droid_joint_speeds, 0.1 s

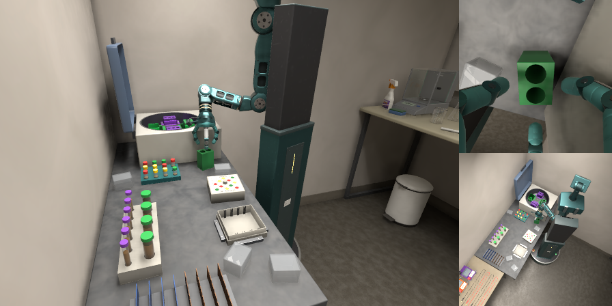R joints -50 -7 112 42 -107 92, 184 229 133, 0 0 -100, 86 -52 0, 69, tips 0 -43 153, 37 21 152, -37 21 152. Torso joints 820. Base. Camera -770 846 610, 71 -57 -42, -62 -79 3

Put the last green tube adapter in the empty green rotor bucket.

[-0.01, 0.01, -0.05, -0.01, 0.03, -0.02, 0.53, 0.000, 0.000, 0.000, 0.000, 0.000, 0.000, 0.000, 0.000, 0.000, 0.000, 0.000, 0.000, 0.00]
